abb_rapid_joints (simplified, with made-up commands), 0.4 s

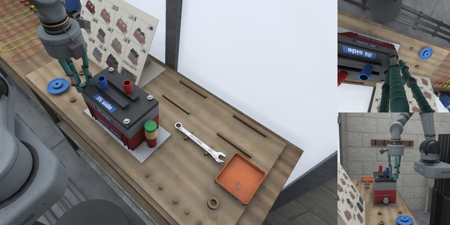R joints -64 61 4 139 -11 43 114, 353 155 1039, 0 0 -100, -86 52 0, 30. Torso joints 839. Base. Camera 155 -365 1560, 46 37 -81, 65 -76 2
MoveAbsJ [-64.0,60.5,4.3,138.8,-11.1,42.7,113.5], v10, fine, tool0;
g_MoveTo 29.8;
Set_torso [838.5];
Set_base [0.0,0.0,0.0];

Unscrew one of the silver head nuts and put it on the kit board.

MoveAbsJ [-63.9,60.5,4.4,138.9,-11.1,42.4,113.5], v10, fine, tool0;
g_MoveTo 0.0;
Set_base [0.1,0.0,0.0];
